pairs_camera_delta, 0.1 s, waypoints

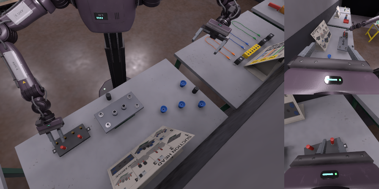R -448 252 772, 28 93 23, -91 33 -25, 34. L 301 -237 689, -63 77 -7, -76 -59 28, 110. Base. Camera 923, 6 -48 -88

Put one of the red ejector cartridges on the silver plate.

R: position x=+3 y=+26 z=+19 rotation rx=+0.1 ry=+0.0 rz=+0.0 | L: position x=+0 y=+0 z=+0 | base forward=+0 left=+0 turn_left=+0.0
